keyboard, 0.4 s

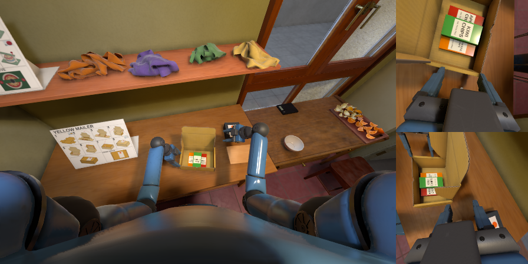R 171 685 436, -57 75 33, 8 -35 93, 50. L -131 830 346, 39 92 -1, 1 -2 -100, 80. Base. Head 0 56. Camera 914, 0 83 56, 100 0 0

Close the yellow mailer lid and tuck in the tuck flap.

R> a25 r78 s4 i20 e9 l11 L> x1
